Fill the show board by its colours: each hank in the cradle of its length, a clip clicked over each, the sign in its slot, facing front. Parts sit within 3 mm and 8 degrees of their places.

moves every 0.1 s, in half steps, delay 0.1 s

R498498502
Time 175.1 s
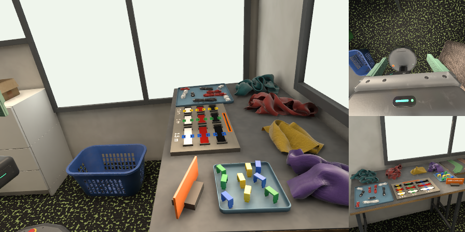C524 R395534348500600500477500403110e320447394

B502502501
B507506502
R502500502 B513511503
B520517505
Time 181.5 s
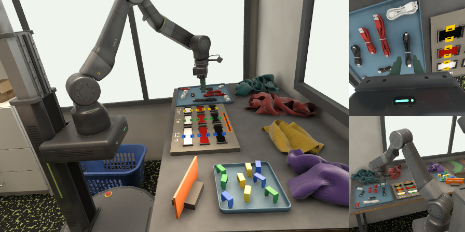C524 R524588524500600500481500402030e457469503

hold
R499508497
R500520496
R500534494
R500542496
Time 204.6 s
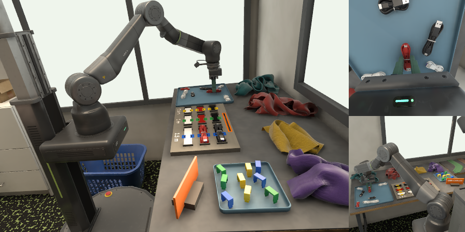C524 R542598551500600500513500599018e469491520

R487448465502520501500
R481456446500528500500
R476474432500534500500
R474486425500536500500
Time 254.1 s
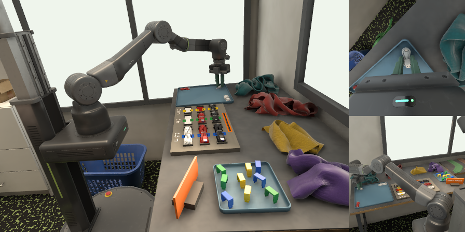C524 R554600571500600500579500438018e475512530

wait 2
R499484497
R496468494500498500500
R486452480500494500500
R475446463500490500500
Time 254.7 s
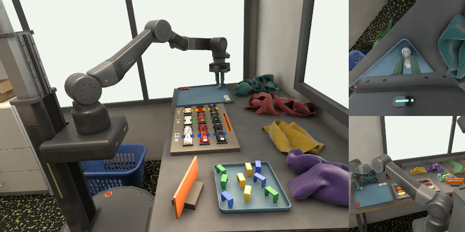C524 R553597571500600500579500439018e475510529

R460456441500486500500
R447474423500484500500
R442486415500482500500
R441494412499482502500
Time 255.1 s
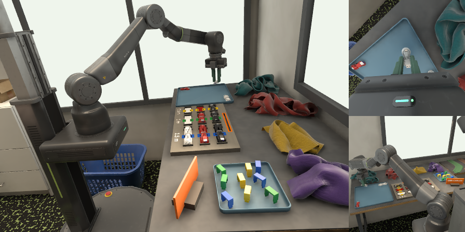C524 R546589559501600500585500447018e469492522

R441498412499482502500
R441498412500484500500
R441496410500484500500
R441498412497482501500
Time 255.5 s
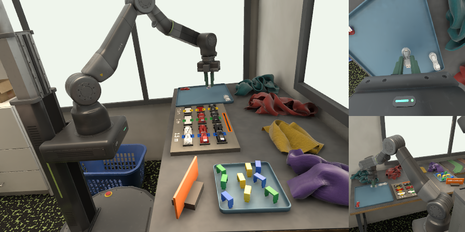C524 R533588539500600501591500459018e461477511

R441498412497482501500
R443498413500482500500
R443498411500482500500
R443498413500484500500
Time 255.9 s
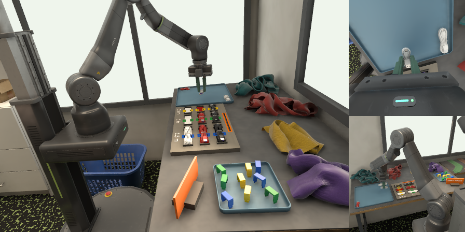C524 R520588520500600500596500472018e454467501

R443500417500484500500
R446504421500482500500
R453506430497484501500
R460508441497486501500
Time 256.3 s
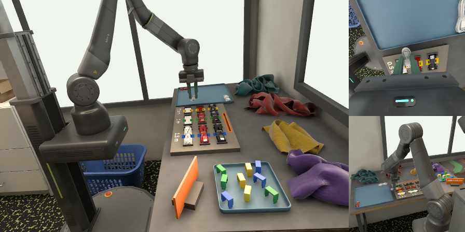C524 R508589501500600501599500485018e448460491

R471508457500488500500
R481506472500490500500
R488504485
R494502493
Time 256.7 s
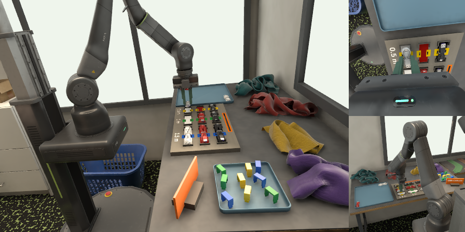C524 R501590491500600500600500494018e446458487

hold
hold
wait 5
R499506502
R499514502
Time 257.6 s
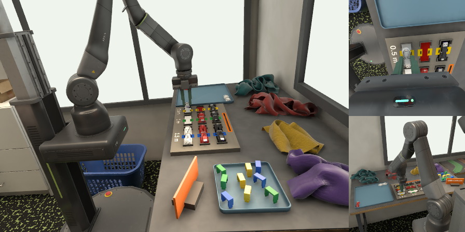C524 R501591491500600500600500494018e446458487

R498516499
R498514499
R498512499
R498510499
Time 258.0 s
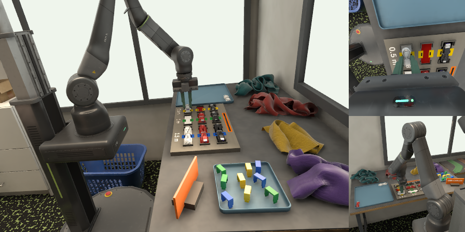C524 R501594491500600500600500494018e448459488

R498508499
R500508500501498498512
R500506500
R498502499500500500500
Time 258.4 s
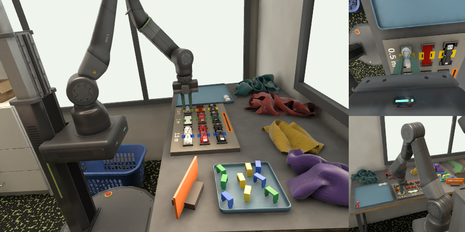C524 R501596491500600500600500495018e450461489

hold
hold
hold
hold
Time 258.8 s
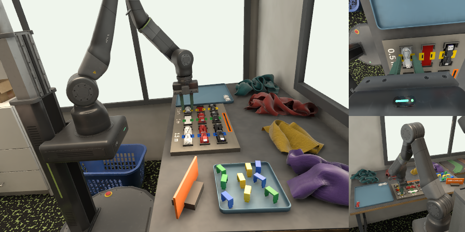C524 R501597491500600500600500495030e450461489

hold
R498486499
R502470501
R516458508
R532456518
R555468531
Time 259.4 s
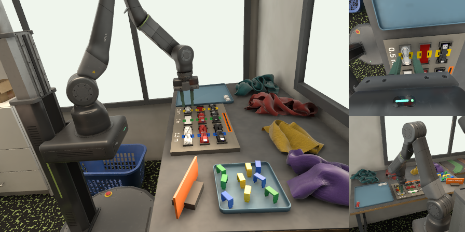C524 R503592492500600500600500495030e447459488

R574482542500498500496
R585494548
R587498547500498500500
R585498546
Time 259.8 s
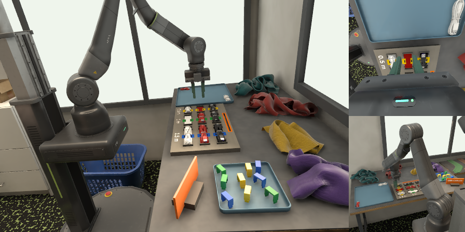C524 R515587499500600500600500496030e453463491

R585498548
R581500547501498498500
R578502544
R567502538501498498500
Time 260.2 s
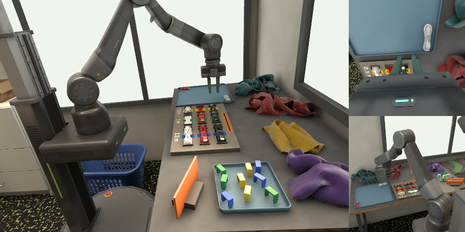C524 R537587511500600499600500497026e464473497

R555504529
R539502521
R527502514
R514500507
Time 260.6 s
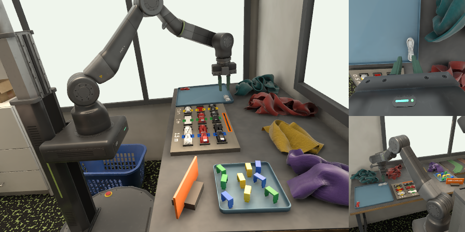C524 R550588519500600499600500498026e472482502

R506500502500498500500
hold
hold
hold
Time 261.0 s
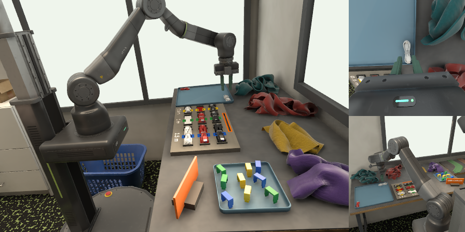C524 R552588520500600499600500499026e473484502

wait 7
R499504497
R500512496500502500500
R498522495
R497526497
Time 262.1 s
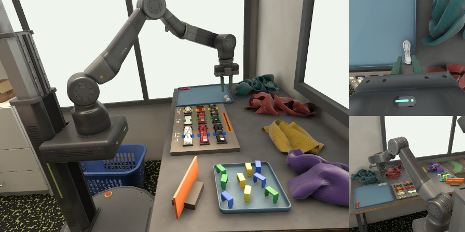C524 R552590520500600499600500498026e474485502

R499528497
R499528497
R498526499
R498522499503500499474
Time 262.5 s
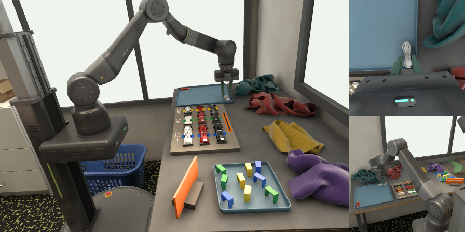C524 R552597519500600499600500498026e476488503

R498514499
R499506497500500500500
hold
hold
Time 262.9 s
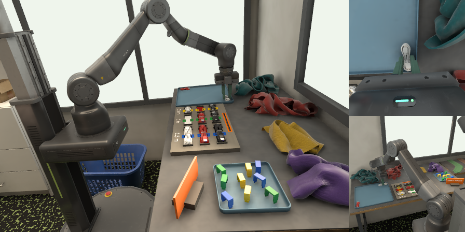C524 R552600519500600500600500498018e477489503

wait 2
R497486497
R494470493
R481452482
R464446463
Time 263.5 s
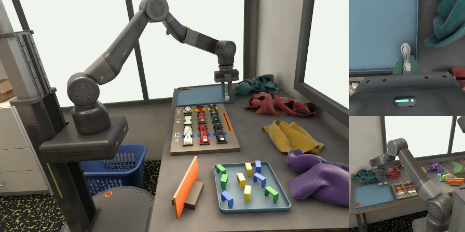C524 R552597519500600500600500498018e476487503

R446454444500502500500
R432472430
R426486424
R424496423
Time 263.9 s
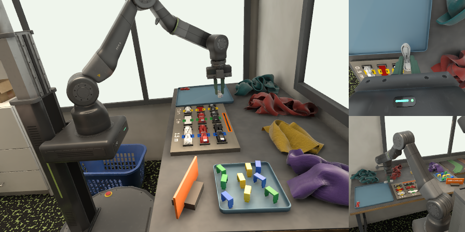C524 R541588508500600500600500497018e467475496

R424498423500502500500
R424498423
R422498422
R424500423
